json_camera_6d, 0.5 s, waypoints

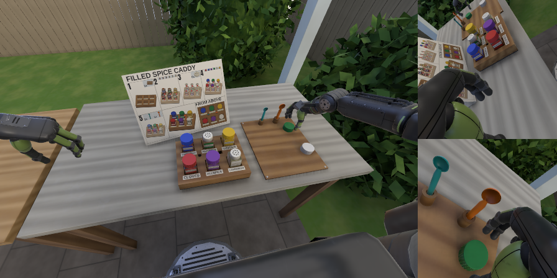R 390 -82 744, 0 64 77, -10 -76 64, 63, tips 15 7 125, 24 86 126, 6 85 125, -10 40 66, -21 39 60. L -400 44 431, 0 65 76, -94 27 -23, 61, tips 15 -9 125, 24 -85 126, 6 -85 125, -10 -40 66, -21 -39 60. Base. Head -11 50. Camera 571, 0 -64 -77
{"right": {"position": [0.390, -0.082, 0.744], "rotation": [-0.995, 0.077, -0.064, -0.100, -0.764, 0.637], "gripper": 0.063, "thumb": [0.015, 0.007, 0.125], "index": [0.024, 0.086, 0.126], "middle": [0.006, 0.085, 0.125], "ring": [-0.010, 0.040, 0.066], "little": [-0.021, 0.039, 0.060]}, "left": {"position": [-0.400, 0.044, 0.431], "rotation": [0.353, 0.713, -0.606, -0.936, 0.269, -0.228], "gripper": 0.061, "thumb": [0.015, -0.009, 0.125], "index": [0.024, -0.085, 0.126], "middle": [0.006, -0.085, 0.125], "ring": [-0.010, -0.040, 0.066], "little": [-0.021, -0.039, 0.060]}, "base": [0.000, 0.000, 0.000], "head": [-0.190, 0.873]}

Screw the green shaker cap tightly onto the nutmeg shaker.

{"right": {"position": [0.389, -0.064, 0.767], "rotation": [-0.995, 0.074, -0.066, -0.099, -0.767, 0.634], "gripper": 0.049, "thumb": [0.015, 0.014, 0.125], "index": [0.024, 0.077, 0.126], "middle": [0.006, 0.076, 0.125], "ring": [-0.010, 0.040, 0.066], "little": [-0.021, 0.039, 0.060]}, "left": {"position": [-0.400, 0.044, 0.432], "rotation": [0.353, 0.713, -0.606, -0.936, 0.269, -0.228], "gripper": 0.061, "thumb": [0.015, -0.008, 0.125], "index": [0.024, -0.085, 0.126], "middle": [0.006, -0.086, 0.125], "ring": [-0.010, -0.041, 0.065], "little": [-0.021, -0.039, 0.060]}, "base": [0.000, 0.000, 0.000], "head": [-0.187, 0.873]}
